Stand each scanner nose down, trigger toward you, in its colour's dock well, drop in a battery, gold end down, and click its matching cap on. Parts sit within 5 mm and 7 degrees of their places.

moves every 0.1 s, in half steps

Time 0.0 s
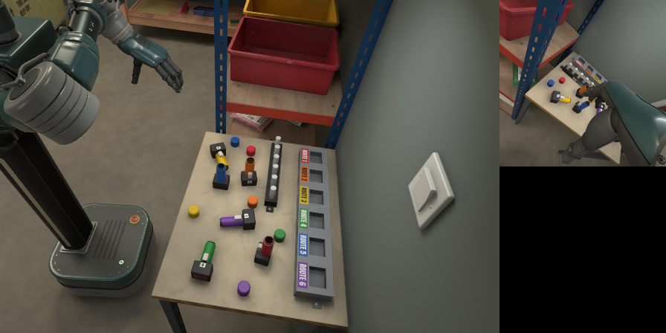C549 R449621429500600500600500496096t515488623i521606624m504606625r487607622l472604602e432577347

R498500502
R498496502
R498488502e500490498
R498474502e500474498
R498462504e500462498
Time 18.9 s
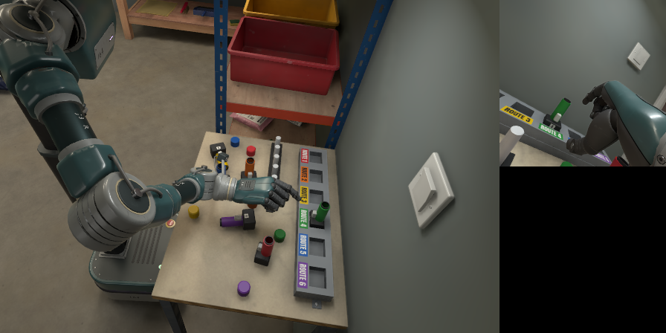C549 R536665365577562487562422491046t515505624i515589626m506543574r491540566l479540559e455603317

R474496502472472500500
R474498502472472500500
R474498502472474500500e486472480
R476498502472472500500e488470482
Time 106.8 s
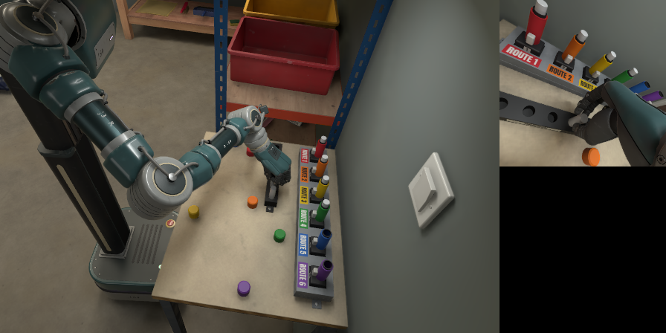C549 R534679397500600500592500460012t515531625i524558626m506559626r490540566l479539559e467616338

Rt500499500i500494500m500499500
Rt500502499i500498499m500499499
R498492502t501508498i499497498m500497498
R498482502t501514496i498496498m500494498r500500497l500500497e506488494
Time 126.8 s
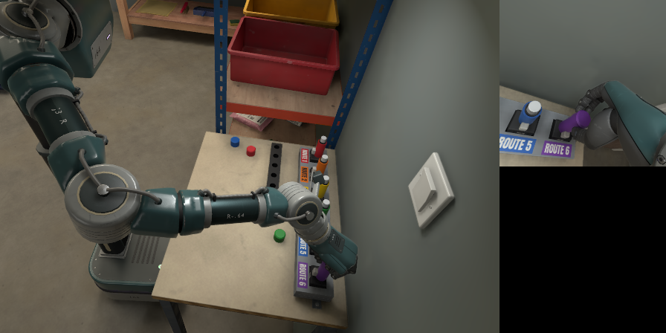C549 R559663323504600501592497461022t514525624i524562624m505563624r490543556l478542551e456598316

R494512502
R496498502
R496488502
R496488504
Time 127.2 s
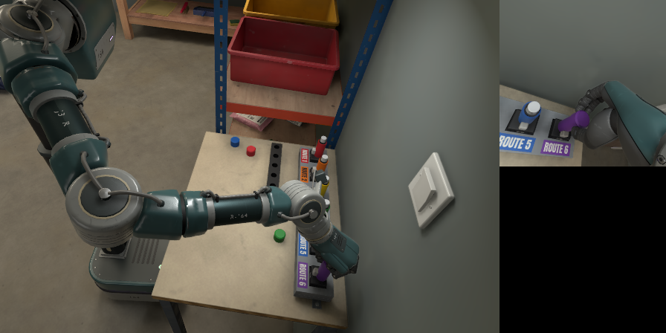C549 R559662323501600501592499461022t515526624i524563625m505563625r490543556l478542551e455597315

hold
hold
hold
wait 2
R498498502t502527491i498487496m500487494
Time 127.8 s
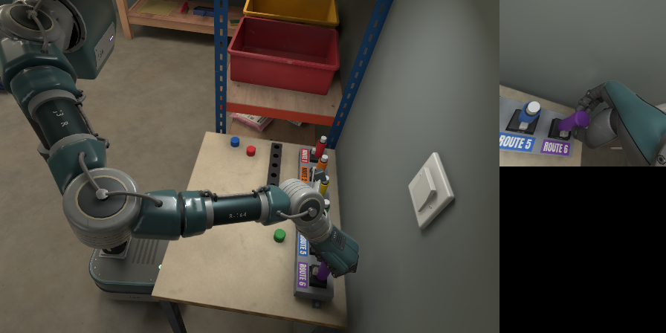C549 R558661323502600500592498461022t515526624i524563625m505563625r490543556l478542551e455596314

R498500502t501511498i499495499m500495498
R498502502t500499500i500501500m500501500
Rt500499500m500501500
Rt500499500i500502500m500502500
Rt500499500i500502500m500502500
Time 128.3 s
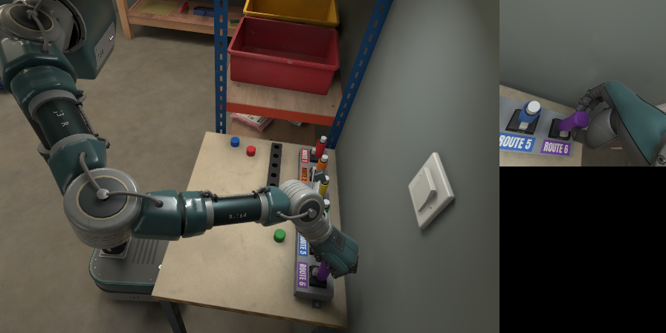C549 R558662323502600500592498461027t515523625i524565625m505565625r490543556l478542551e455597314

Rt500496500i500505500m500506500r500499501l500500501
R496496502t500492500i500510500m500511500r500498504l501498503
R496486504t500491500i500512500m500513500r500499503l501497504
R492474506500498500500m501509500r500498506l501498505
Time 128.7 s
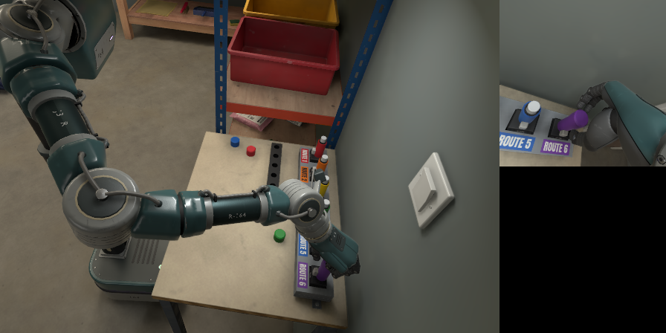C549 R558661323502600500592498461044t515516625i524575626m505576626r490542559l479540554e454596314

R476460516500492500500r500500504l500499504
R456452526500486500500r500500504l500500503
R434456540500480500500i499501500r500500502
R416468549500476502500r500500502l500500502
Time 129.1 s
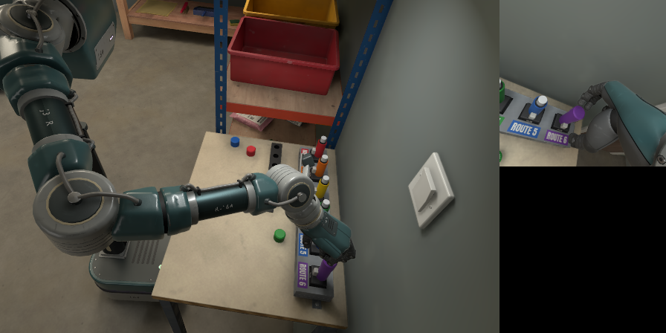C549 R550652328502600500595498469052t515513625i524580625m506580626r490541564l478539558e448592309

R404488557500472502500r500500502
R400504561500472500500r500500502
R398520561500470500500r500499501e440478474
R400528561500470502500r500499501
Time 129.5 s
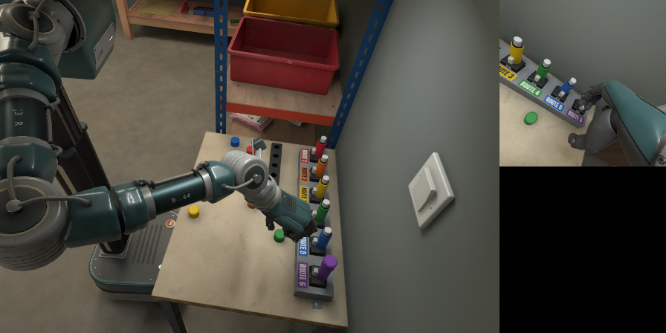C549 R531652340502600500599498489052t515513625i523580625m506580626r490541566l478539559e434588302

R402532559500472502500
R400538559500472502500
R402542559500472502500
R404544559500472502500
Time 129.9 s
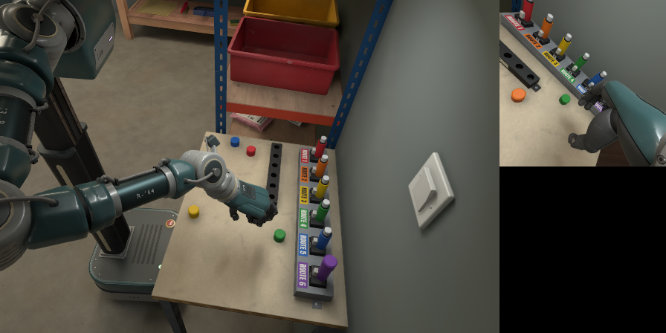C549 R511660352501600500600499509052t515513625i523580625m506580626r490540566l478539559e425586299

R406546557500472500500
R406550555500472500500
R406554555500470502500
R410554555500472502500
